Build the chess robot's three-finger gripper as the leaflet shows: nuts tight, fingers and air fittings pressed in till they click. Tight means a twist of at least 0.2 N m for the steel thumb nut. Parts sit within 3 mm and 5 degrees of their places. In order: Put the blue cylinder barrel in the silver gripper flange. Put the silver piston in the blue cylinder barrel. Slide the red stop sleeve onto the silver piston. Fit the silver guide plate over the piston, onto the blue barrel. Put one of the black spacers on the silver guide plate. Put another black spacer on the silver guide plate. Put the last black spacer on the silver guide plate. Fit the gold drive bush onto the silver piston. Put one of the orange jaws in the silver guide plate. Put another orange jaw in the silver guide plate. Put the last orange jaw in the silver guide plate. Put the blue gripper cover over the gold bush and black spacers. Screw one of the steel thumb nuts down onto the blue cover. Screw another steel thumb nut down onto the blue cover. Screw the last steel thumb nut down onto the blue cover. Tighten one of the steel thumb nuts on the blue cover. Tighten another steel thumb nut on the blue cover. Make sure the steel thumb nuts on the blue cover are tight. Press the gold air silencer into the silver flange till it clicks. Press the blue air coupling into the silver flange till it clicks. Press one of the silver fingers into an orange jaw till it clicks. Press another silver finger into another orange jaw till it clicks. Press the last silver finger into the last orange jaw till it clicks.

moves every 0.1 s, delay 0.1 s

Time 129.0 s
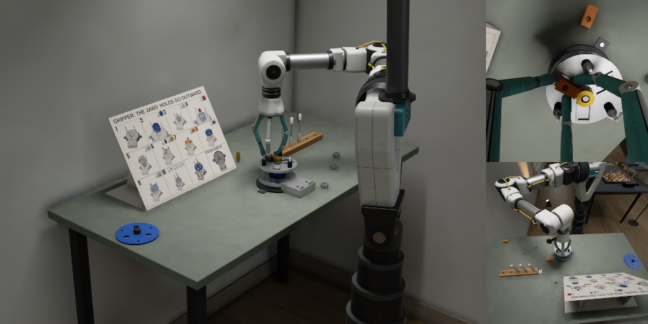C523 R523736815500600500577500436029t500475699i517508701m484509700e611660832

Rt500499500i503503499m497502499
Ri503502499m497502499
Ri503502499m497502499
Rm497502500
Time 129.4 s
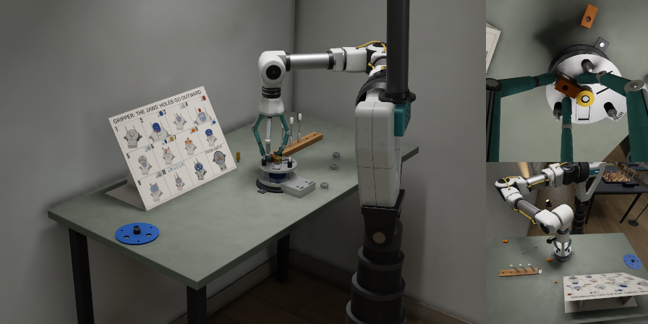C523 R523736815500600500577500436036t500474699i521512700m479512700e611660832

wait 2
R500498498i499500500m501500500
R500495498t500504499i494497498m507496498
R501487498t500501501i499500500m501500500
R503478500
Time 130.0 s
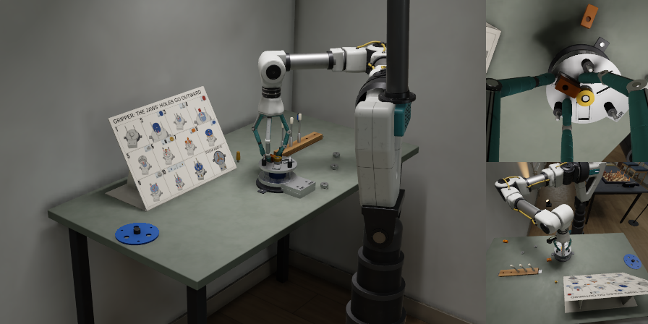C523 R523735815500600500577500436036t500475699i521512699m479512699e611660832

R512469506500499500500t500498501
R524466513
R539477522500497500500i501500500
R550492529500496500500
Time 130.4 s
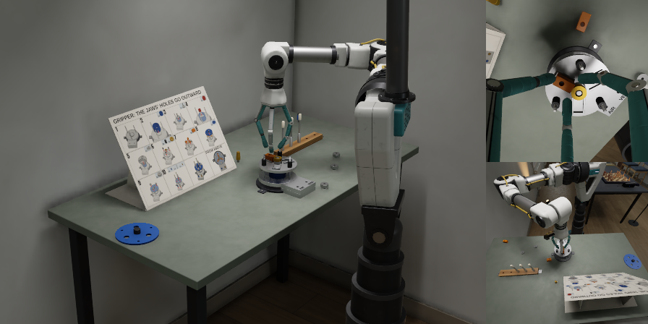C523 R527727817500600500578500437037t500474700i521513699m479513700e614658831

R557505533500495500500
R559510534500495500500e560486480
R559510534500494500500e558488477
R558510533500494500500
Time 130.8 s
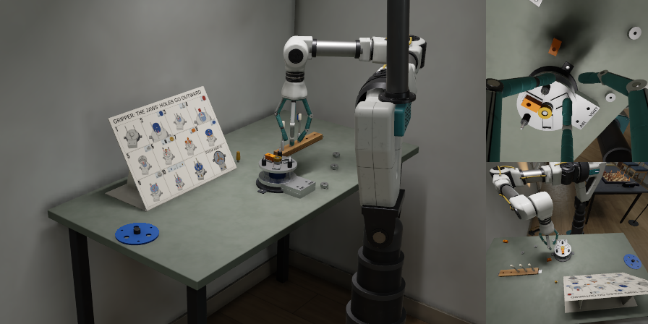C523 R545726828500600500581500441038t500474700i522512699m479513700e634652826

R558511534500494500500
R558511534500494499500
R559511534500494499500
R559510534500494500500e536494475
